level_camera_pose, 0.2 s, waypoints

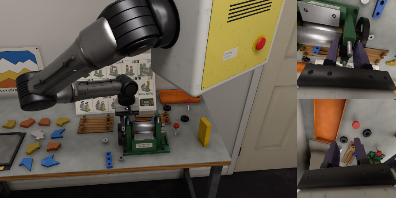R 199 642 1122, 0 100 0, 56 0 -83, 35. L -90 687 820, 0 100 0, -100 0 -8, 35. Base. Camera 830, 0 57 82, 100 1 0
R550661531500600500556500417035 L478672455500600500400500492035 B500500500

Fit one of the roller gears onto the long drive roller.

R550661530500600500556500417035 L478671455500600500400500492044
